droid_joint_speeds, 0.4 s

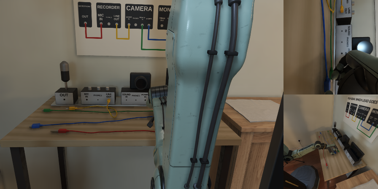R joints 68 -2 113 -11 -49 -47, 236 -545 813, -37 -67 -64, 82 -56 11, 17, tips 22 31 129, 23 82 130, 8 52 90, -13 48 80. Torso joints 565. Base. Camera 60 289 1163, 32 -90 -30, -94 -34 3

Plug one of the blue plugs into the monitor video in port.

[0.01, -0.02, -0.03, 0.03, 0.05, -0.03, 0.87, 0.000, 0.008, 0.000, 0.000, -0.008, 0.000, 0.000, 0.000, 0.000, 0.000, 0.000, 0.000, 0.000, 0.000, 0.000, 0.000]
